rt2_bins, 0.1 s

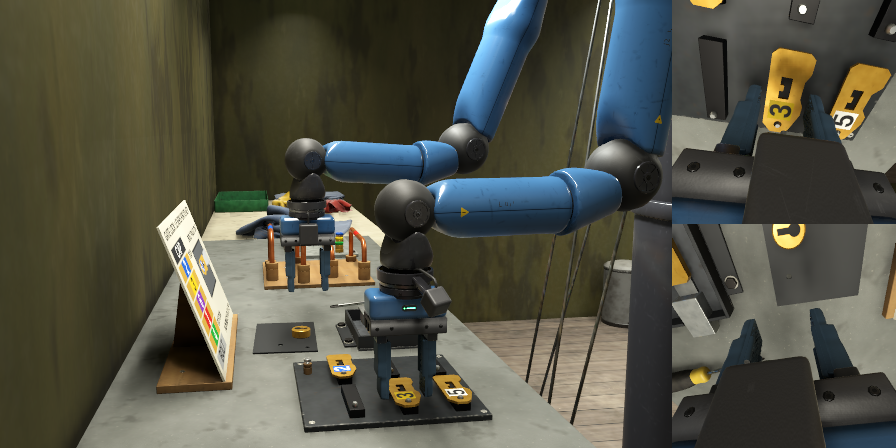R 526 -106 77, 0 0 -100, 100 -1 0, 50. L 439 279 30, 0 0 -100, -100 1 0, 44. Base. Camera 625 1065 356, -13 -98 -14, -99 13 -1

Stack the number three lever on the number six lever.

0 128 128 128 128 128 128 120 127 129 128 128 128 128 244 128 128 128
